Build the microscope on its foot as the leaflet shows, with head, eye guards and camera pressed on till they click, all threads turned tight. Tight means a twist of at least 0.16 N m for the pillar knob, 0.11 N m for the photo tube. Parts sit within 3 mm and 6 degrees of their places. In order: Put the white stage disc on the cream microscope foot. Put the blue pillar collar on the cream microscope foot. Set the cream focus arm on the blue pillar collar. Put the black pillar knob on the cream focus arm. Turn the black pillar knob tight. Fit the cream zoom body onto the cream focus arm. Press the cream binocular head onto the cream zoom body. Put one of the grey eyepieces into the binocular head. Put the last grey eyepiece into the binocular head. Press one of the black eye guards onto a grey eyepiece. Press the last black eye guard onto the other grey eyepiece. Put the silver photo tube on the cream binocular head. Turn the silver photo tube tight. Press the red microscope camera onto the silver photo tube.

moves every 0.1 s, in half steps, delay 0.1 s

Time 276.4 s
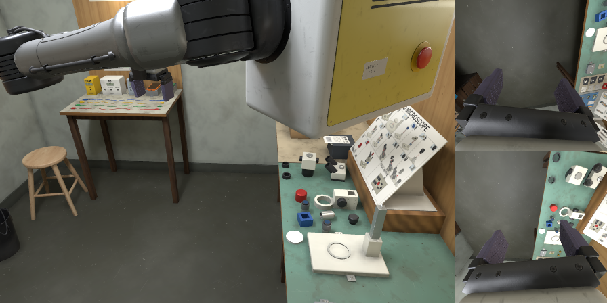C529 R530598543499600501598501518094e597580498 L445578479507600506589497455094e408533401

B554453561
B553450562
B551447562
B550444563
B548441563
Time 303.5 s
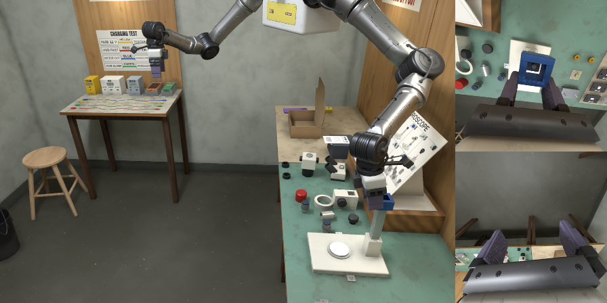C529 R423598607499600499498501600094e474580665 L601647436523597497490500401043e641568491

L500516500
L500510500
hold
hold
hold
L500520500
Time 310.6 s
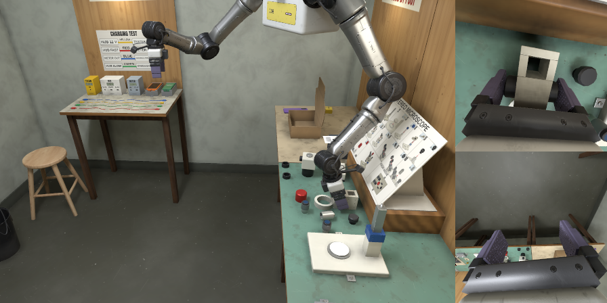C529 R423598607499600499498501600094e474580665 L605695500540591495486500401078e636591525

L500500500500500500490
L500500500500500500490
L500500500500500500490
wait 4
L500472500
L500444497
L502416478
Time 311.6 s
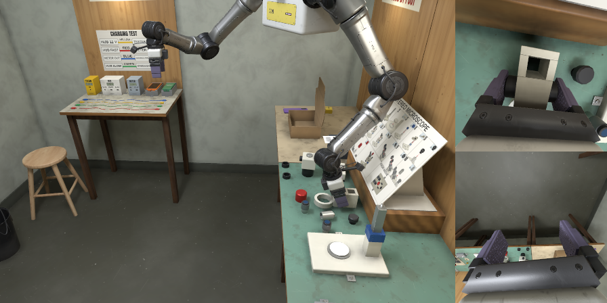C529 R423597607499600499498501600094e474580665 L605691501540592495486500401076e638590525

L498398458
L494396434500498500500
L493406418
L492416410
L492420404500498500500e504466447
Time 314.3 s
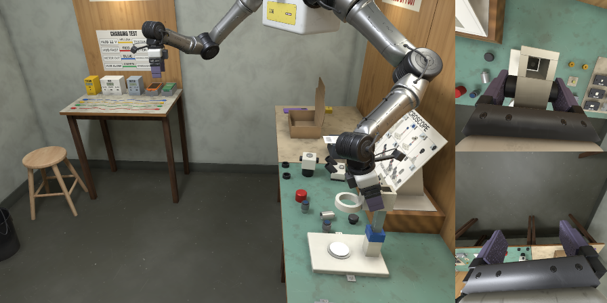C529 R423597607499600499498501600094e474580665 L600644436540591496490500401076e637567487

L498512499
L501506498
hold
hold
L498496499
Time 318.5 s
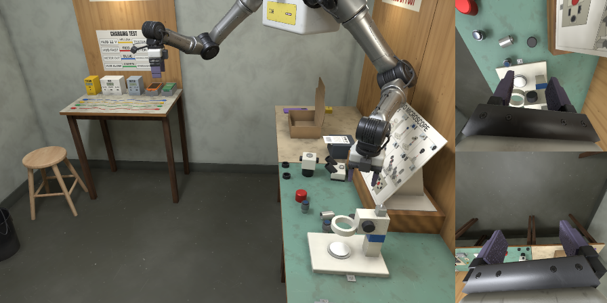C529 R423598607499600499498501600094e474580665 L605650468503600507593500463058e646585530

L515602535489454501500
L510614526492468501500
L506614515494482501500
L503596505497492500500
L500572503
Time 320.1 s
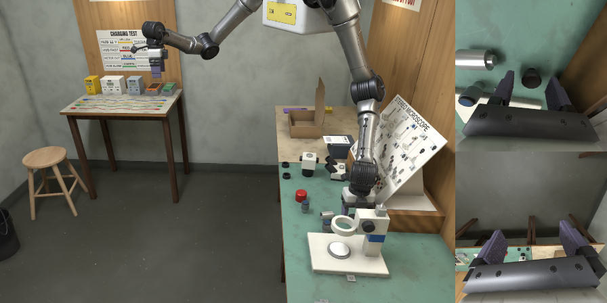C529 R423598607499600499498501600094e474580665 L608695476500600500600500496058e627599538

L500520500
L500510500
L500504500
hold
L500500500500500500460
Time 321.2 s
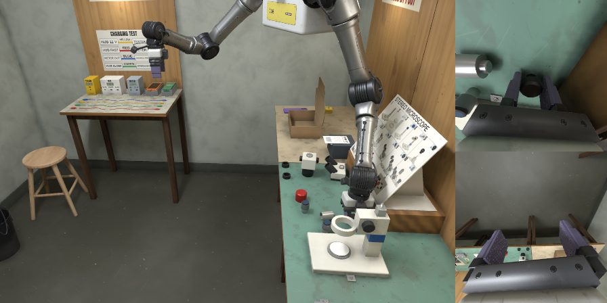C529 R423598607499600499498501600094e474580665 L608699476500600500600500496035e625600536

hold
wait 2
L500474500
L500446497
L500418487
L500398474500502500500
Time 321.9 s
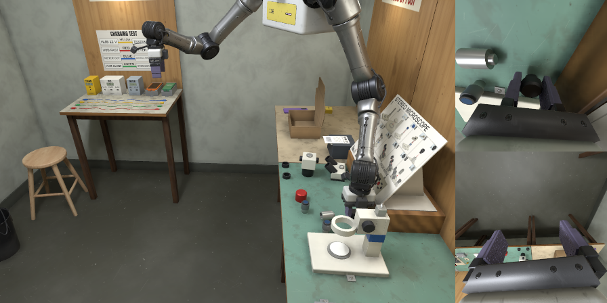C529 R423598607499600499498501600094e474580665 L608691475500600500600500496034e628599539

L499392456
L499394440500502500500
L497398429500502500500
L498402425502504501500
L500406423502504501500
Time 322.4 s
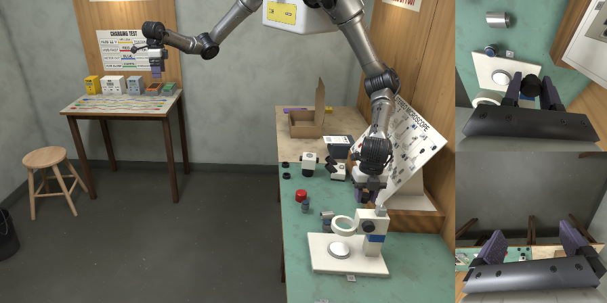C529 R423598607499600499498501600094e474580665 L608662461500600500600500494034e638593535

L498410422500504500500
L498412419
L498420419500504500500
L499448433
L499480453
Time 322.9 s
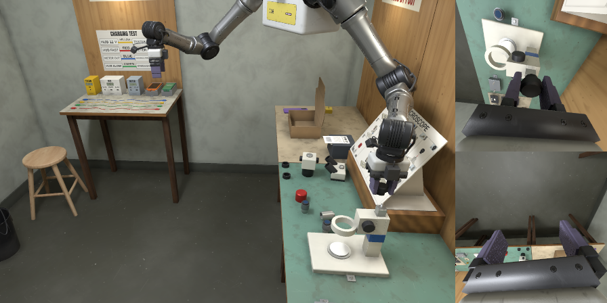C529 R423598607499600499498501600094e474580665 L608639440500600500600500490034e640586516

L499506479
L498518493
L500516500498502499500
hold
hold
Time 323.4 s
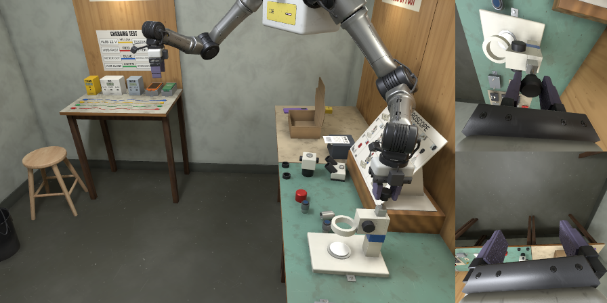C529 R423598607499600499498501600094e474580665 L607641435500600500599500489034e638585511

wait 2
L503506500
L503512500
L500518500
L500520500
L500518500
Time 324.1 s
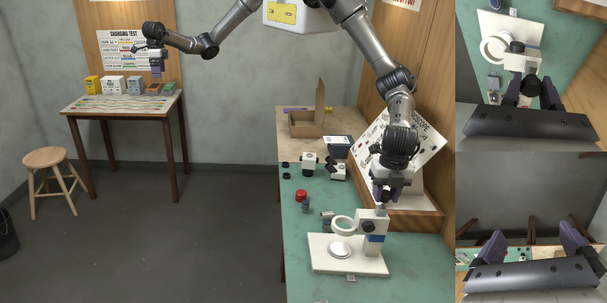C529 R423598607499600499498501600094e474580665 L608643435500600500599500489034e637585511

L500514500
L498514499500500503500
L500516500
L502510501500500500500
hold
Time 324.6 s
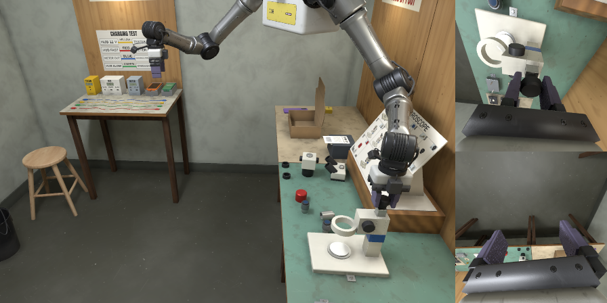C529 R423598607499600499498501600094e474580665 L608648435499600500599501489034e636586511

hold
L500504500500546500500
L500502500498592499500
L502502501498608499500
L502502501498610499500
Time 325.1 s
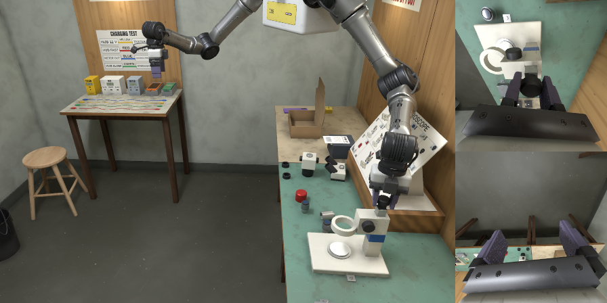C529 R423598607499600499498501600094e474580665 L608648435499600500591501458034e639583509

L503502500498612499500e525462474
L503502500498612499500
L503502500498610499500
L503502500498610499500
L503502500497610500500
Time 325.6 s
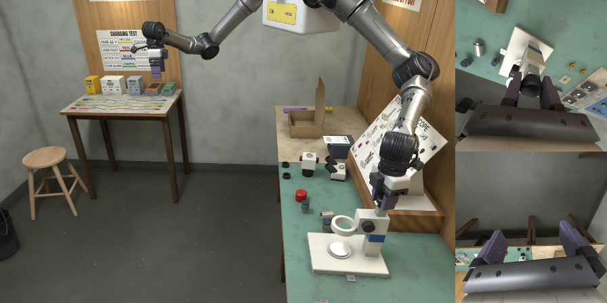C529 R423598607499600499498501600094e474580665 L608648435499600501510501401034e646572501

L501502498497610500500
L501502498497612500500
L501502498497612500500
L501504498497610500500e505470478
L501504498497610500500
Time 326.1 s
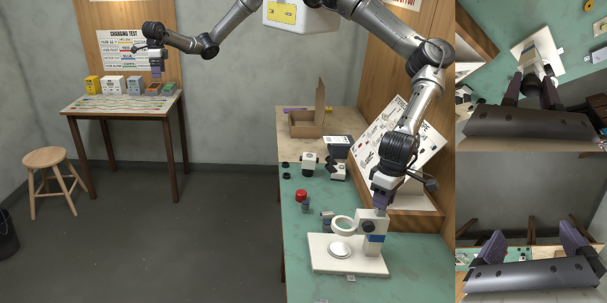C529 R423598607499600499498501600094e474580665 L608648436500600501420500440034e649560493

L501504498499612502500
L501504498499604502500
L501504498498564503500
L501502498499524502500
hold
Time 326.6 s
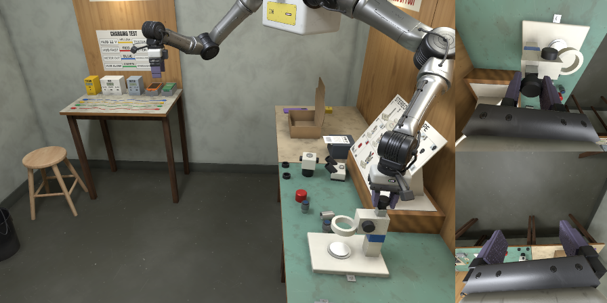C529 R423598607499600499498501600094e474580665 L608648436500600500403500524034e649553487

L501502498499500502500
L501504498499500502511
hold
hold
hold
hold
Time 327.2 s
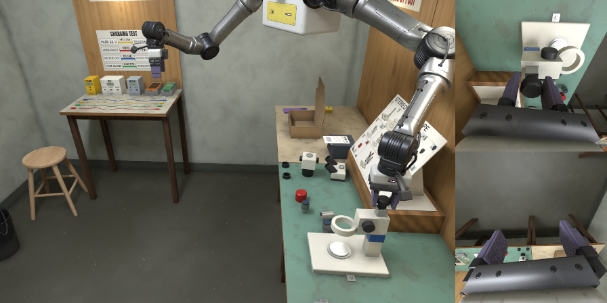C529 R423598607499600499498501600094e474580665 L608648435500600500404500527044e649553487

hold
L500498500500492500500
L500498500500450500500
L500500500502406501500
L499502502502386501500e501538531
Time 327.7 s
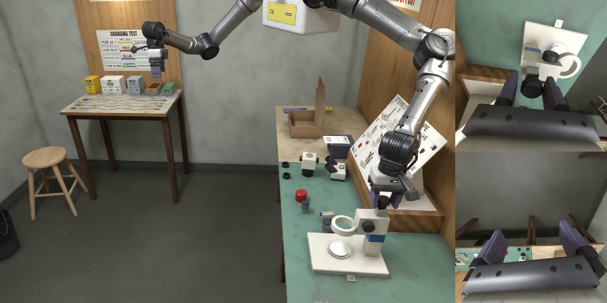C529 R423597607499600499498501600094e474580665 L608648435500600500400500501045e649554488

L497500500500384500500
L497500500500384500500
L500500500500384500500
L501500498500382500500
L500502500500382500500
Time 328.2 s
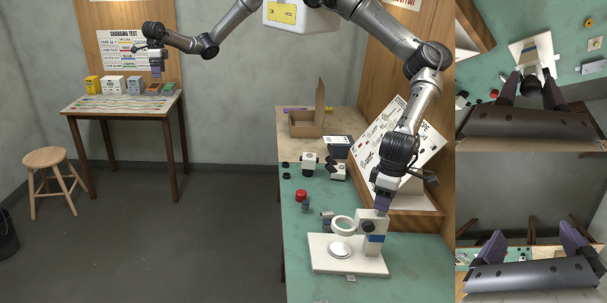C529 R423598607499600499498501600094e474580665 L608648435499600500453499412045e649564496

L500502500501384498500e482548532
L500500500501384498500
L500500500500382500500
L500500500500382500500
L500500500500384500500
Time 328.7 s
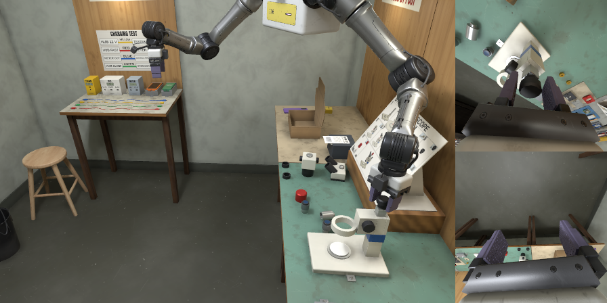C529 R423598607499600499498501600094e474580665 L608648435500600500558500418045e644576504

L498500499500384500500
L498500499500384500500
L500502500500384500500
L500500500500382500500
L500500500500382500500
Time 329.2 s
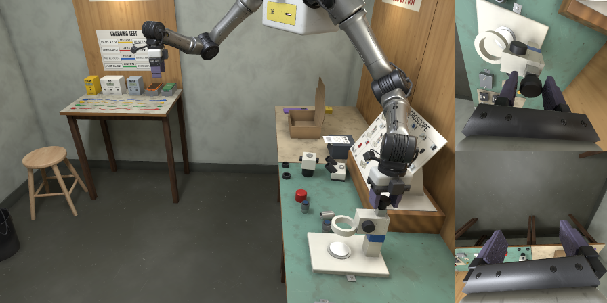C529 R423598607499600499498501600094e474580665 L608648435500600500599500514045e634588511

L500500500500384500500
L500500500500384500500
L500500500502384501500
L499500502502384501500
L500502500501384498500
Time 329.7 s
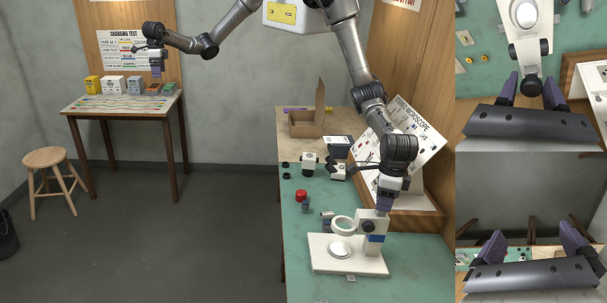C529 R423598607499600499498501600094e474580665 L608648435499600500532500595045e619598516

L500502500501392498500
L498500499500432500500
L500500500498476499500
hold
hold
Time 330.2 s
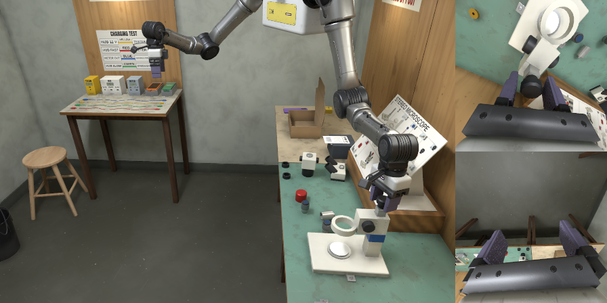C529 R423598607499600499498501600094e474580665 L608648435499600500469500595045e605602517

L500500500500500500486
hold
hold
hold
L498500499500508500500
L498500499500546500500
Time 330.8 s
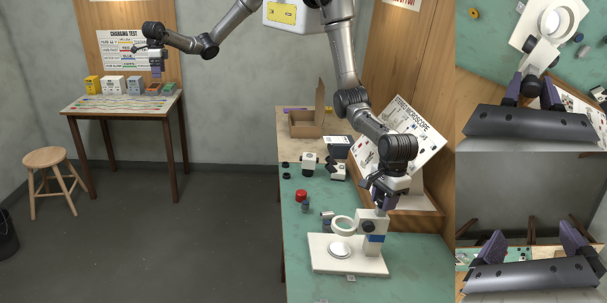C529 R423598607499600499498501600094e474580665 L608648436499600500469500595035e605602517

L500500497500588500496
L500500497500608500500
L498500499500610500500
L500500500498610499500
L500500500498610499500
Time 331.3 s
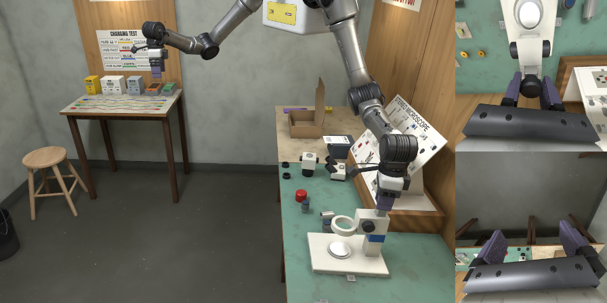C529 R423598607499600499498501600094e474580665 L608648435499600500543500591035e618598516

L500500500500610500500
L500500500500610500500
L500500500500610500500
L500500500500610500500
L500500500498610499500
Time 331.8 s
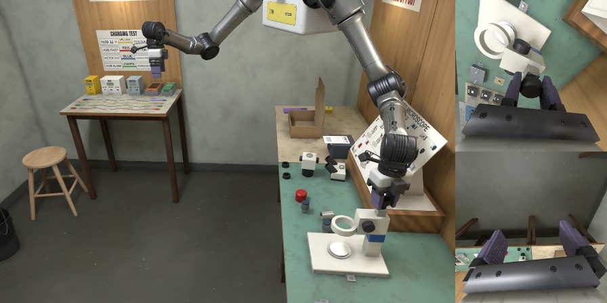C529 R423598607499600499498501600094e474580665 L608648435500600500600500510035e633589512

L502500501498610499500
L502500501500610500500
L502500501500610500500
L502500501500610500500
L503500500500610500500
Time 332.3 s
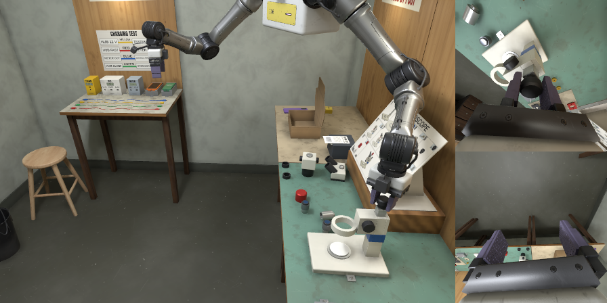C529 R423598607499600499498501600094e474580665 L607648435499600500559500419035e643578505

L503500500498610499500
L503500500498610499500
L503500500498610499500
L503500500498610499500
L503500500497610500500
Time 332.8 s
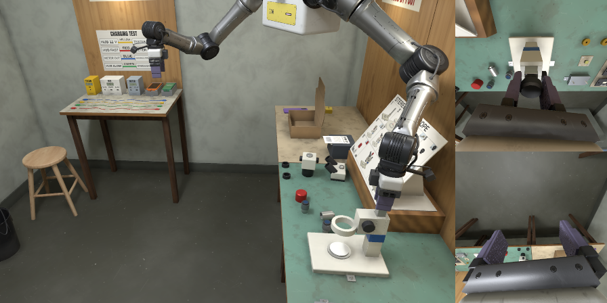C529 R423598607499600499498501600094e474580665 L607648436499600500461500408035e648566497

L501500498497610500500
L501500498497610500500
L501500498497612500500e499472476
L501500498497612500500
L501500498499602502500
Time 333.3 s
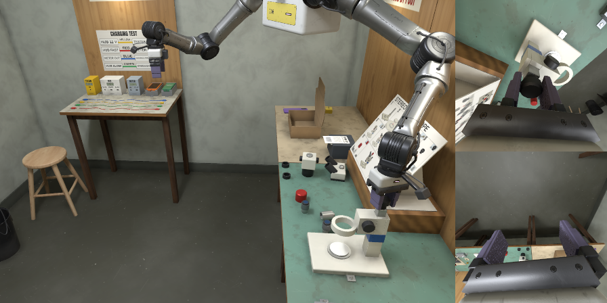C529 R423597607499600499498501600094e474580665 L608648436500600500401500487035e649556489

L501500498500564500500
hold
hold
L501500498500500500500
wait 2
L501500498500500500510
hold
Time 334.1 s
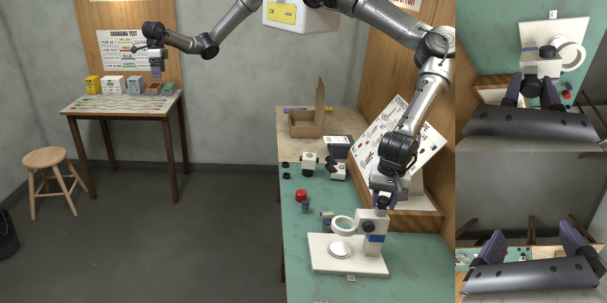C529 R423597607499600499498501600094e474580665 L608648436500600500407500536035e648552486

hold
hold
L498500499500492500500
L498500499500454500500
L500500500500414500500
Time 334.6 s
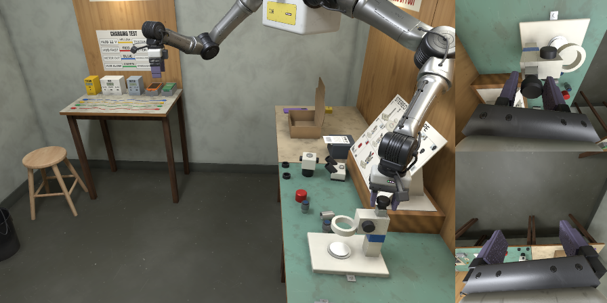C529 R423598607499600499498501600094e474580665 L608648435500600500402500522045e648553487

L499500502500394500500e505534529
L499500502500390500500
L500500500500390500500
L501500498500390500500
L500500500500390500500
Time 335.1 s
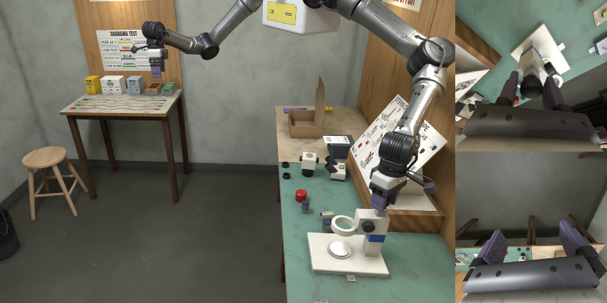C529 R423598607499600499498501600094e474580665 L608648435500600500423500436045e649560493

L499500502500390500500
L498500499500390500500
L500502500500390500500
L500502500500390500500e480546532
L500500500502390501500
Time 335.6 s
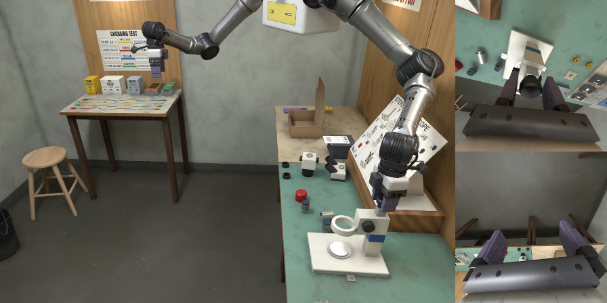C529 R423598607499600499498501600094e474580665 L608648435500600500516500401045e647570500

L499500502502390501500
L500500500501390498500
L500500500501390498500
L498500499500392500500
L500502500500392500500
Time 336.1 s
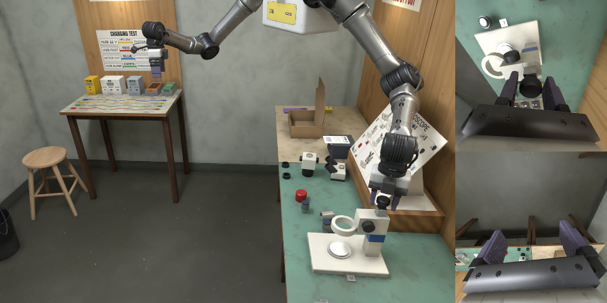C529 R423598607499600499498501600094e474580665 L608648435499600500593501464045e640582508

L500502500500390500500
L500500500500390500500
L500500500500390500500
L500500500501390498500
L500500500501390498500
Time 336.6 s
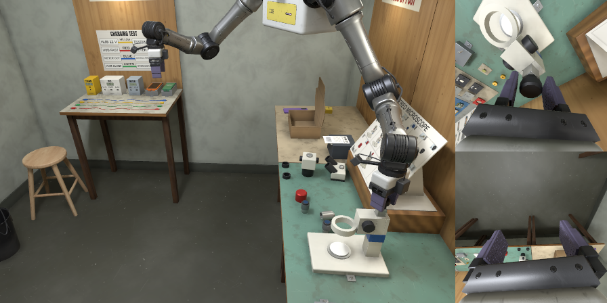C529 R423598607499600499498501600094e474580665 L608648435499600500579501562045e628592514

L498500499500390500500
L498500499500390500500
L500500500500392500500
L500500500500400500500
L500500500500436500500
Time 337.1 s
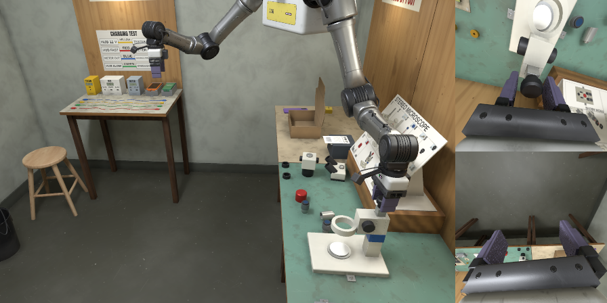C529 R423598607499600499498501600094e474580665 L608648435499600500488500599045e611600517

hold
hold
L500500500501500498500
hold
hold
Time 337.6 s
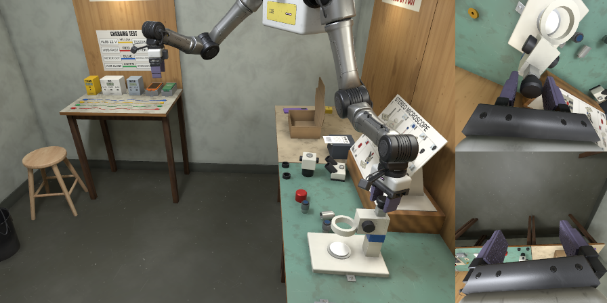C529 R423598607499600499498501600094e474580665 L608648435499600500469499595045e606601517

L500500500500500500487
hold
L500500500
hold
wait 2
L501500498498508499500
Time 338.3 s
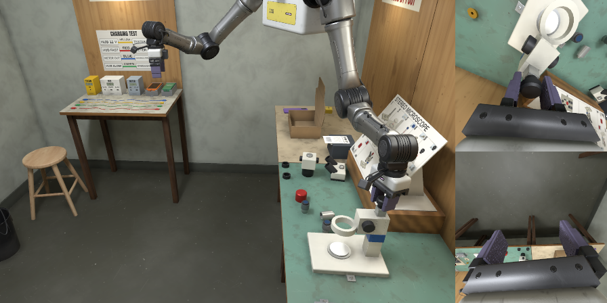C529 R423598607499600499498501600094e474580665 L608648436499600500469499595035e606601517

L501500498498546499500
L501500498500588500496
L501500498499608502500
L501500498497610500500
L501500498498610499500
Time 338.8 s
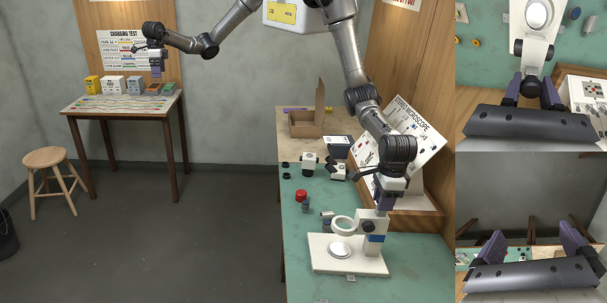C529 R423598607499600499498501600094e474580665 L608648436499600500523500597035e615599517

L501500498499612502500
L501500498499612502500
L501500498497612500500
L501500498497610500500
L501500498500610500500
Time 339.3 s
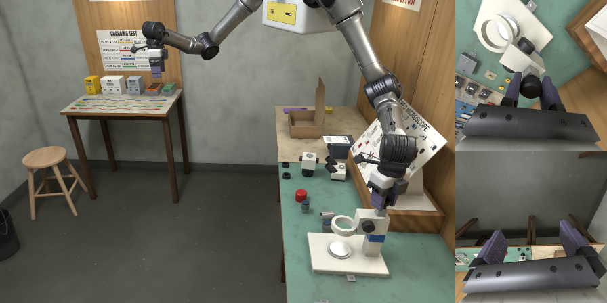C529 R423598607499600499498501600094e474580665 L608648436500600500595500530035e631591513

L501500498500612500500
L501500498500612500500
L501500498500612500500
L501500498500610500500
L501500498500610500500
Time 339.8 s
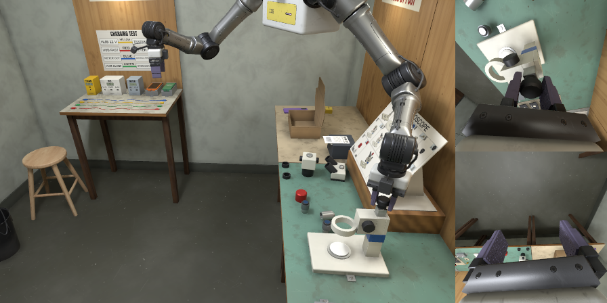C529 R423598607499600499498501600094e474580665 L608649436500600500574500433035e642579506

L501500498500612500500
L500500500498612499500
L500500500497610500500
L500500500500610500500
L500500500500610500500
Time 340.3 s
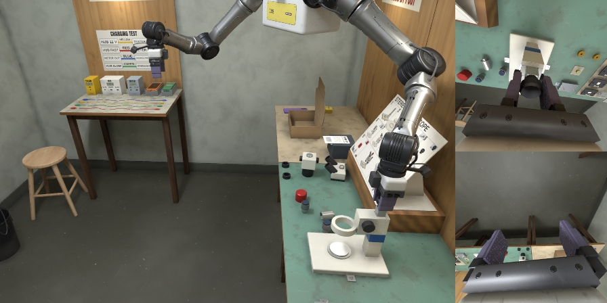C529 R423598607499600499498501600094e474580665 L608649435500600500481500402035e647568498

L500500500497610500500
L500500500497610500500
L500500500499612502500
L500500500500610500500e500472477
L500500500500610500500
